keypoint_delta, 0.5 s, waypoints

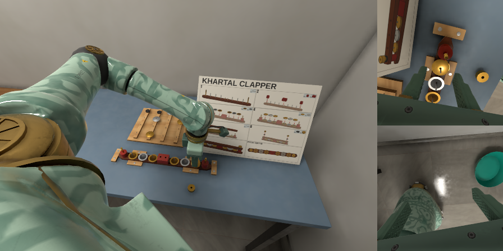R 353 637 -424, -1 100 -1, 1 -1 -100, 110. L 26 522 347, 0 100 1, -15 1 -99, 48. Base. Head 43 46. Camera 1401, 0 72 70, 100 0 0

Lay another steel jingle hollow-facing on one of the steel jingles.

R500500500 L448473552518500500482500501 B500500500 E499500
